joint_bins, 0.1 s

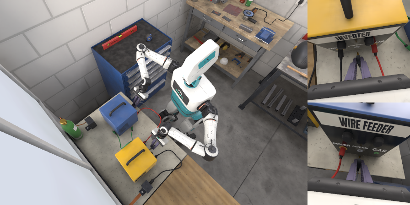R joints 109 55 -108 132 -115 66 -112, 471 -164 49, 54 15 -83, 27 -96 0, 14. L joints 109 49 -103 116 -100 81 -102, 498 220 58, 37 7 -93, 20 -98 0, 14. Torso joints 244. Base. Camera 695 472 1314, -27 -41 -87, -87 49 4

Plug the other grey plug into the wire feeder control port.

128 128 128 128 128 128 128 0 127 127 128 123 128 127 124 0 128 128 128 128
